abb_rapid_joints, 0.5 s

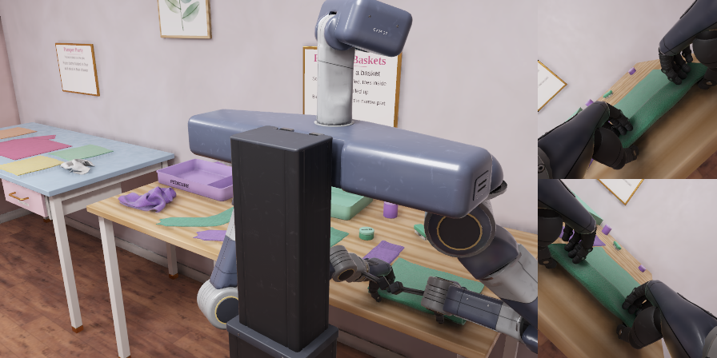R joints 68 44 -136 111 -30 -56 81, 411 -86 22, 35 5 -94, 91 23 35, 26, tips 14 27 124, 21 68 125, 4 68 125, -13 68 121, -28 70 109. L joints -3 -22 -23 110 -36 -37 31, 401 74 23, 35 -1 -94, -93 12 -35, 26, tips 15 -26 125, 21 -67 126, 4 -68 126, -13 -68 122, -28 -70 109. Torso joints 609. Base. Camera -668 -458 751, 71 62 -32, 65 -76 -2
T_ROB_R: MoveAbsJ [68.3,44.4,-136.3,110.8,-29.7,-56.3,81.5], vmax, fine, tool0;
T_ROB_R: g_MoveTo 26.4;
T_ROB_R: Set_thumb [14.5,26.6,124.2];
T_ROB_R: Set_index [21.2,68.3,125.2];
T_ROB_R: Set_middle [3.8,67.8,125.2];
T_ROB_R: Set_ring [-12.7,67.9,121.4];
T_ROB_R: Set_little [-27.9,70.1,109.0];
T_ROB_L: MoveAbsJ [-3.2,-22.2,-22.6,110.4,-35.6,-36.8,30.7], vmax, fine, tool0;
T_ROB_L: g_MoveTo 26.2;
T_ROB_L: Set_thumb [15.0,-26.3,124.6];
T_ROB_L: Set_index [21.0,-67.2,126.0];
T_ROB_L: Set_middle [4.0,-67.8,125.5];
T_ROB_L: Set_ring [-12.8,-68.5,122.0];
T_ROB_L: Set_little [-27.6,-69.9,109.1];
Set_torso [608.9];
Set_base [0.0,0.0,0.0];

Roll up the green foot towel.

T_ROB_R: MoveAbsJ [68.4,44.4,-136.4,110.5,-30.0,-56.0,81.7], vmax, fine, tool0;
T_ROB_R: g_MoveTo 11.2;
T_ROB_R: Set_thumb [15.1,33.2,124.1];
T_ROB_R: Set_index [21.3,60.8,125.3];
T_ROB_R: Set_middle [3.8,58.0,125.6];
T_ROB_R: Set_ring [-12.7,59.3,121.4];
T_ROB_R: Set_little [-28.0,60.0,109.0];
T_ROB_L: MoveAbsJ [-3.2,-22.2,-22.6,110.2,-35.7,-36.7,30.9], vmax, fine, tool0;
T_ROB_L: g_MoveTo 0.0;
T_ROB_L: Set_thumb [15.1,-35.1,124.6];
T_ROB_L: Set_index [21.1,-53.9,125.3];
T_ROB_L: Set_middle [4.0,-57.3,125.5];
T_ROB_L: Set_ring [-12.9,-56.8,121.2];
T_ROB_L: Set_little [-27.7,-59.8,109.1];
Set_base [0.1,-0.1,0.0];
